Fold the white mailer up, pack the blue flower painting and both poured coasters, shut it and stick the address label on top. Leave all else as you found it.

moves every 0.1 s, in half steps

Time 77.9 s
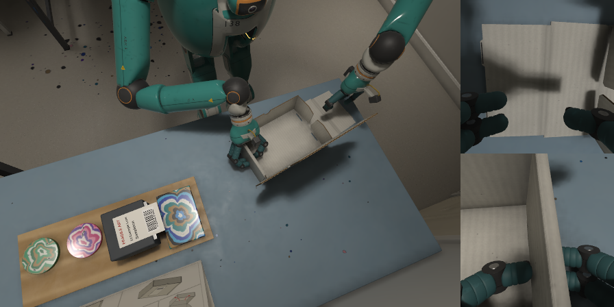C569 R525679313528580447413497450016t500486628i512520631m488520632e437652354 L590668359490599493415488448047t500531629i512467633m488467633e627587427

R504502500506498500500t500489502i500505499m500504498 L425438464506500492500e460464437
R502502500506498500500t500490502m500502498 L417452456506500492500m500502498e448470425
Rt500493502i500499500m500499500 L411474452506500492500i500501499m500501499
Ri500497500m500498500 L407494452506500494500i500501499
R500502500t500503500i500499500m500499500 L407502452504500494500
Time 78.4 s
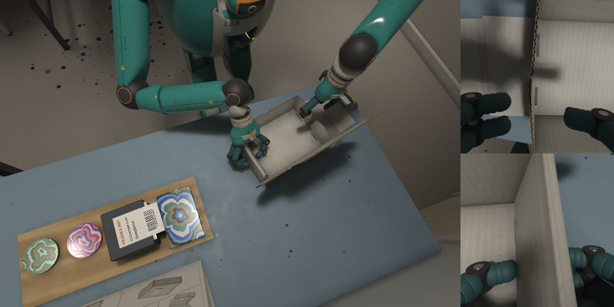C569 R525679314528582450414499449031t500474630i512522631m488522631e437652354 L566660347497600499415497448044t500531629i512470631m488470631e613582408

Rt500507498i500499499m500499499 L409512450502500494500
Rt500510497i500498499m500497498 L427542458
Rt500509497i500496498m500496498 L445572469500500498500
Rm500496498 L463594479
Rt500504498 L476596485
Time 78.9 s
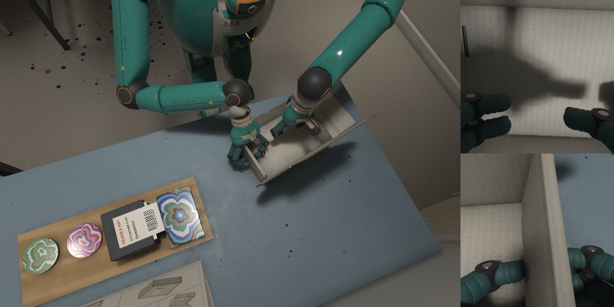C569 R525679314528582450414499449022t500482629i512521629m488521629e437652354 L550676338500600500415500448044t500531629i512470630m488470631e596591393

Ri500497499m500496499 L488580492
L498554498
R502494498502500502500 L500528500
R504488498504500502500t500502499i500499500m500498500
R506486496t500501499m500499500 Lt500500501
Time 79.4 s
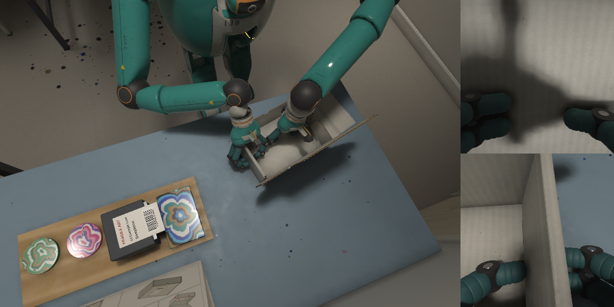C569 R525678313527583451414499449021t500482629i512521630m488521630e438651353 L549684337500600499415499448044t500531628i512470629m488470629e592598392

R506486496i500500501 Li500500502m500500502
R506488496t500499500m500500499
Lt500500502m500501503
Ri500500499m500499499
Li500500503
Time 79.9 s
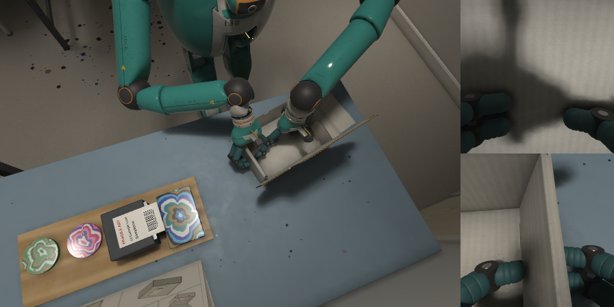C569 R526676313527583451414499449024t500481629i512522631m488522631e439651353 L549684337500600500415500448044t500531629i512470630m488470630e592598392

Rt500501500i500498498m500497499 L500516504t500500502m500501503
R500498498496500500500t500506498i500492497m500492497
R500498498492500498500t500511494i500488494m500487494
R498500496492500496500t500515492i500485493m500485493 Lt500500502
R500500498492500496500t500512493
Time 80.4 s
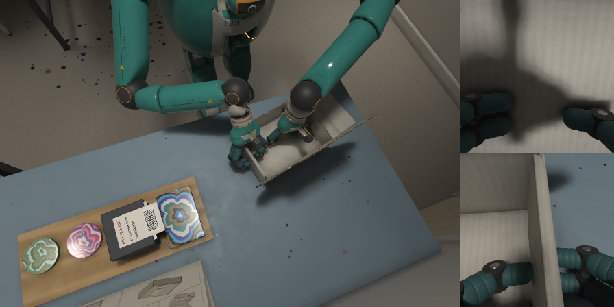C569 R525677312529580448414498450009t500490626i512516628m488516628e437651354 L549684337500600500415500448043t500531629i512470630m488470630e592598392

R500498498488502496500t500509496i500488495m500488495
R500498498486502496500t500508497i500489495m500488495 Lm500501503
R502496498488502496500t500508497i500489495
R502496498490502496500t500509496i500488494m500488495
R502496496t500510495m500488495 Li500499502
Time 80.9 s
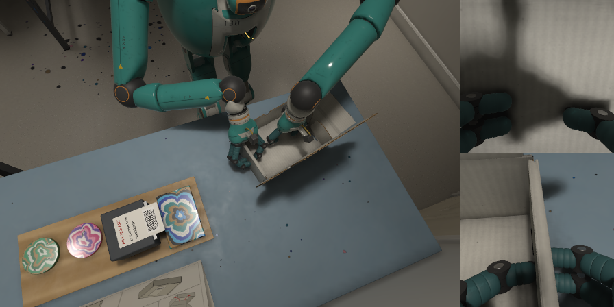C569 R524676311531574440413496451005t500491627i512513629m488513628e434653356 L550683337500600500415500448043t500531630i512470631m488470631e592598392

R502498496i500487493m500487495 Lt500501501
R502498496t500511494i500487492
Rm500487494
Lm500500502
hold
Rt500510495i500489493m500489495
R502500496502496494500t500507497i500491494m500491497e488494496
R502500496504492490500t500505498i500493495m500493497 Li500498501
Rt500504499i500492495m500494498
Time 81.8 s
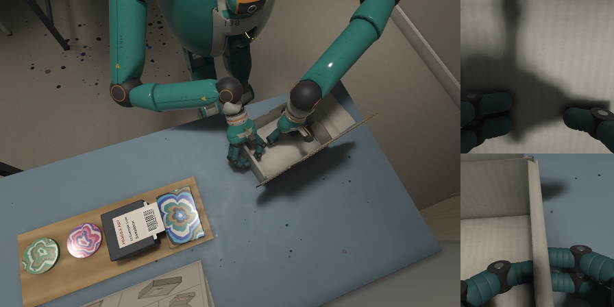C569 R524676311535574442414500448004t500491628i512513630m488513629e432652356 L550683337500600500415500448043t500531630i512471631m488470631e592598392

R504500496500498496500t500503499i500493495
R504504496492498494500t500502499
R502510496486498492500t500502500i500494496 Lm500500502
R502518498486500492500t500501500m500495499
R502526498486500490500 Lt500501501
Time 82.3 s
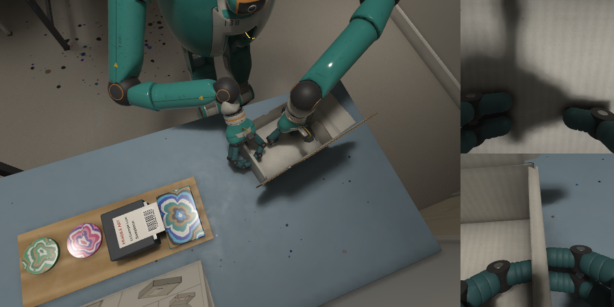C569 R525676311538570439415500448005t500491629i512513630m488513629e430653357 L550684337500600500415500448043t500531630i512470631m488470630e592598392

R500532500486498490500t500504497i500497498m500496499
R500536500486498492500 Lm500499503
R500540500 Li500498502
R498542500t500503498 Lm500499503
hold
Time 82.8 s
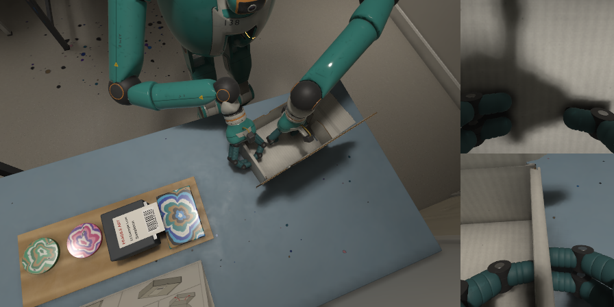C569 R525676311538569438415500447005t500492628i512514630m488514630e430654358 L550684337500600500415500448043t500531629i512471630m488470630e592598392

Rt500502498 Li500497502
Ri500496499
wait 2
R498546498488500490500m500496499
R498552498490500492500 Lm500498503
R500502496500500500500 L500502496500500500500
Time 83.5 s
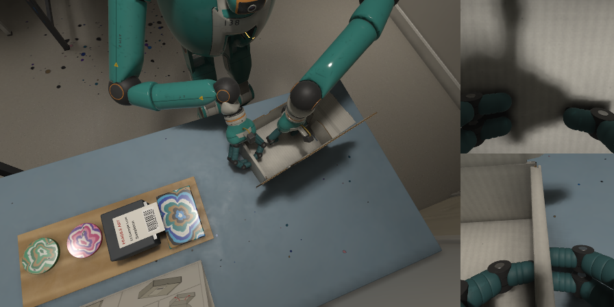C569 R525676311538570439415500447006t500492628i512514630m488514629e431653357 L550684337500600500415500448044t500531629i512470630m488470630e592599392

R502502496
Ri500496498m500495498
Ri500496498m500495498
Rt500503499 Lm500500502
L502504502t500495499i500502500m500502500
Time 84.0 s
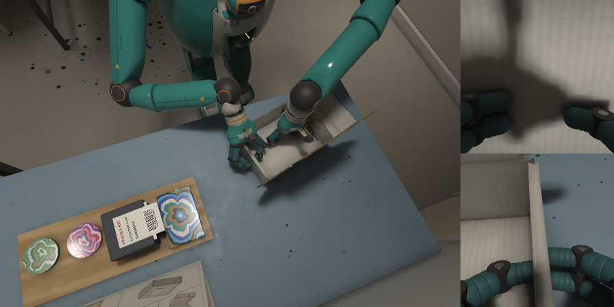C569 R525676311537571440415500447005t500491627i512514630m488514630e431654357 L549683336501600500415500448046t500531630i512469632m488469632e592598392

L504480502t500490499i500510499m500510499
L504450504t500487499
L506428504t500489500i500511499m500510499
R498508500 L512424506t500493500i500506499m500506499
R498508500500500500500 L520430509500500504500i500505500m500506500
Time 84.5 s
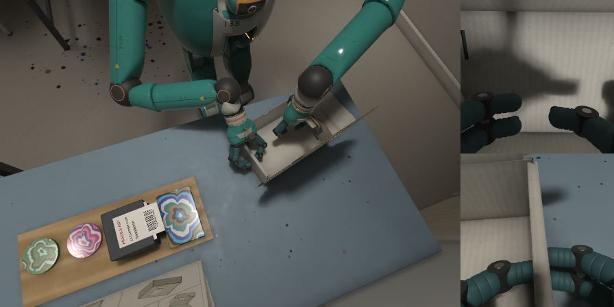C569 R525675311538570439415500447005t500491628i512513630m488514630e431654357 L551669337501600499415500448021t500518630i512480631m488480631e596589394

L528440511500500508500t500502500i500505500m500505500
L538466515494498514500t500500499
L546488517487498520500t500502499i500501499m500501499
L552502519485498524500t500498499i500502499m500503499
L552508517487498524500t500501500i500501500m500501500
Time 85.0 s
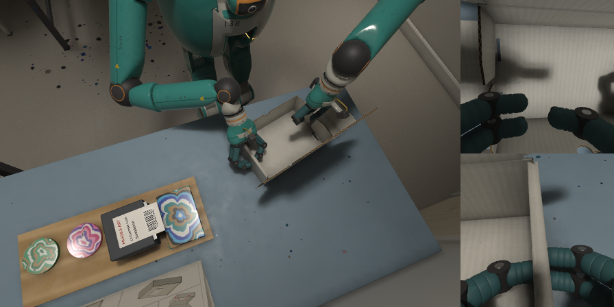C569 R525675311538570440415500447005t500491628i512513630m488514630e431654357 L560659340489599492416486447017t500518629i512484630m488484631e612586406

L534508511492498516500t500498499i500503499m500503499
L512506504498500506500t500499500i500500501m500499500
Lm500499500
hold
hold
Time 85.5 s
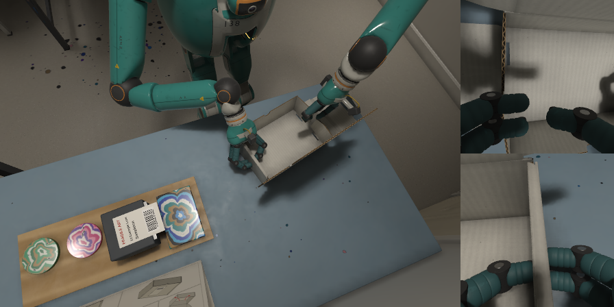C569 R525675311538570440415500447005t500491628i512513630m488514630e431654357 L566660342480597487418476448014t500516629i512485631m488485630e617588412

hold
L498504498
L498506498
hold
hold
hold
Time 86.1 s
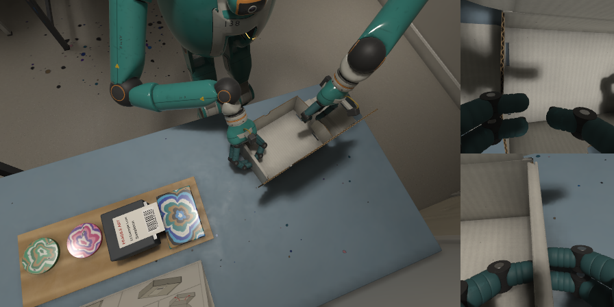C569 R525675311537571440415500447005t500491628i512513630m488514630e431654357 L566660342480597487418476448014t500516629i512485631m488485630e617588411

L500520502
L502536506
L502538506
L502528502500500502500
L500524500
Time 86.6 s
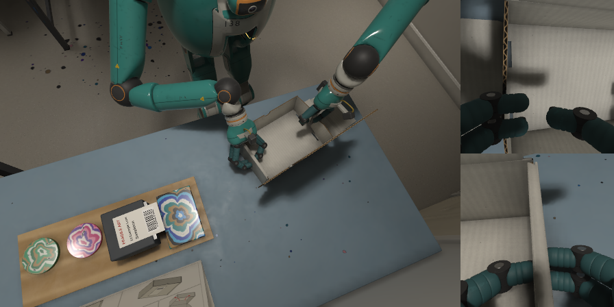C569 R525676311537571440415500447005t500491628i512513630m488514630e431654357 L566667343480597487418476448014t500516629i512485631m488485630e617592411

L500522500
L500520502
Lm500498502
Li500496503m500497503
hold
L502516502i500495504m500496504
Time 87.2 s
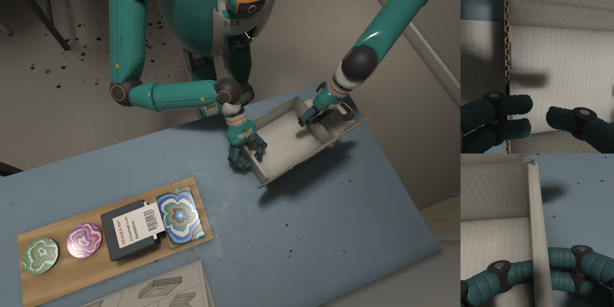C569 R525676311537571440415500447005t500491628i512514630m488514631e432653357 L566668342480597487418476448011t500516629i512488628m488488628e617592411

L500500502i500494504m500495504
L502484502m500495505
L504480494492500498500i500495503m500496503
L508482486482500492500i500499500m500499500
L508490484480500487500i500502499m500501498
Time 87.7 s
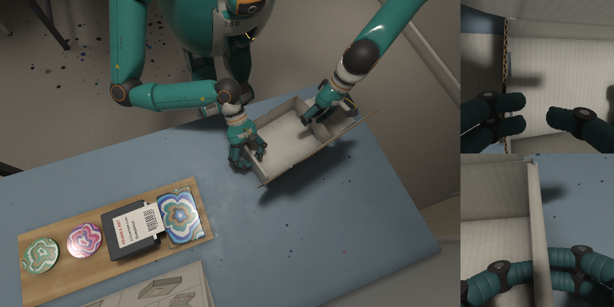C569 R525676311537571440415500447005t500491628i512513630m488514631e431654357 L567664341484597479417476450017t500516629i512482632m488483632e618590412

L510496484482500488500i500503498m500502498
L508506488488500492500
L502516496
L496520504
Rt500504498i500497499m500494497 L494520510e500502500
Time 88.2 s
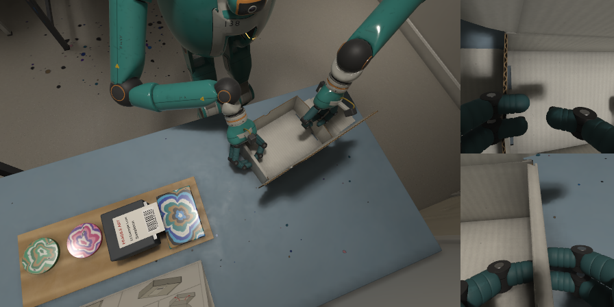C569 R525676311537571440415500447005t500491628i512513630m488514631e431654357 L568666339489595472416476451014t500516629i512486630m488485631e618590413

L494520512
L494518512
L496516510i500497503
Li500496503
hold
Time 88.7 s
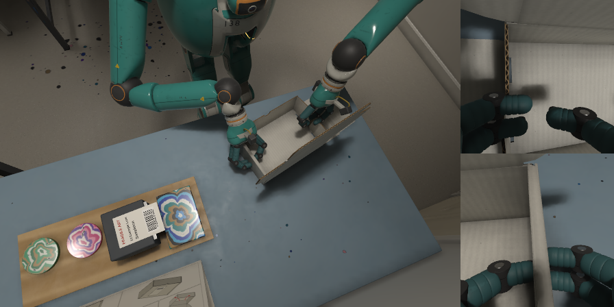C569 R525676311537571440415500447005t500491628i512514630m488514631e432654357 L567668341489595472416476451013t500516629i512488629m488485631e618590413

Li500495504
Rt500505496i500495498m500493496
Rt500510493i500492496m500490494 Li500494504
Rt500512492i500489495m500487493 L500506500i500494504
L500494500i500493504m500501499
Rt500512492m500487493 L500482502504500504500i500493504
L494478510512500508500
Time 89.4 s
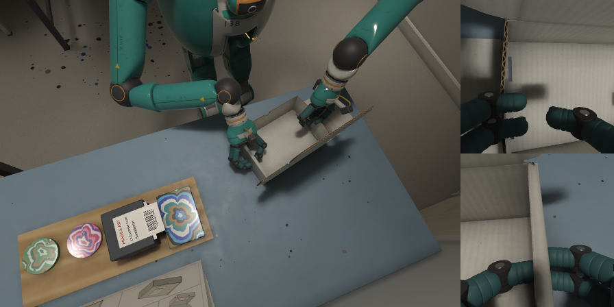C569 R525676311537571440415500447004t500492628i512513630m488513630e431654357 L567666342488596474416476451016t500516629i512482633m488485630e618589413

L490482516520500513500i500501499
L492500512516500510500i500504498m500500501
L498516504508500506500
L502522496506500504500
L502520492506500504500
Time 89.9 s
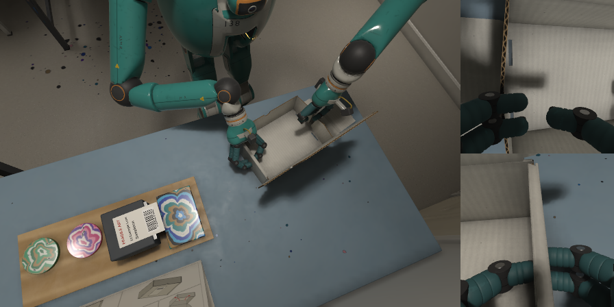C569 R525676311537571440415500447004t500492628i512513630m488513630e431654357 L565666344482597484418476448015t500516629i512484631m488485631e618591412

L504516492508500506500i500501499m500499500
L504518494
L504518496
L502518500i500497502m500497502
L502518502498502500500i500496503
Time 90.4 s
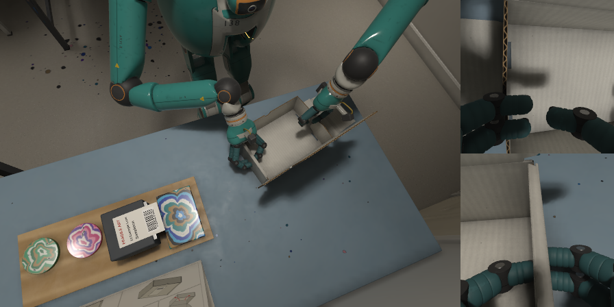C569 R525676311537571440415500447004t500492628i512513631m488513630e431653357 L566668343479597487419476447011t500516629i512488628m488488629e616592411

Li500495504m500495503
L502518500500500500500
Li500494505m500494504
hold
L504518502i500493505m500494504
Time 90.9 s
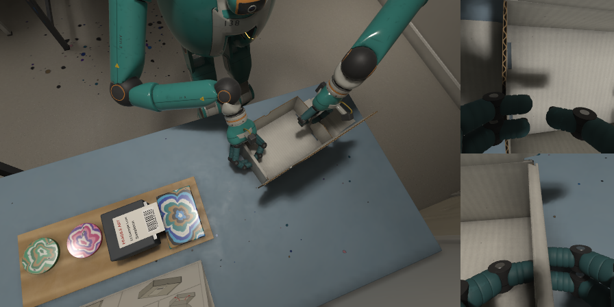C569 R525676311537571440415500447004t500492628i512513631m488513630e432653357 L566668343481597487418477447012t500516629i512488629m488486629e616592411

L510518506i500493505m500494504
L516518512i500492505m500494504
L518520514i500493505m500495504
L518520514m500495504
L516520512
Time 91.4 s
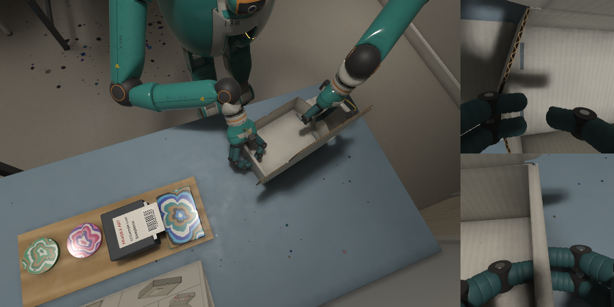C569 R525676311537571440415500447004t500492628i512513631m488513630e431654357 L569668345481597487418477448016t500516629i512483632m488483631e619592413

L514518510m500497503
L510516508m500499502
Li500498501
Li500500501m500501500
Li500502499
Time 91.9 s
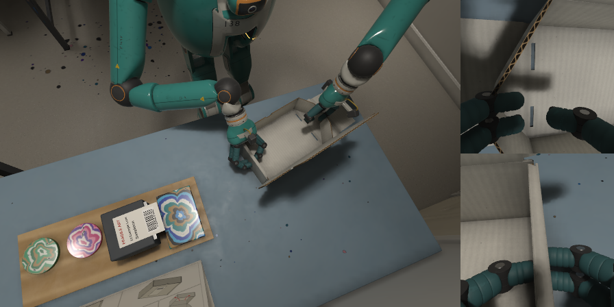C569 R525676311537571440415500447004t500492628i512513631m488513630e431654357 L571670347480597487418477448018t500516629i512481634m488482634e620593415

Li500504497m500503498
Lm500503498
Lm500502498
Lm500502498
Li500501499
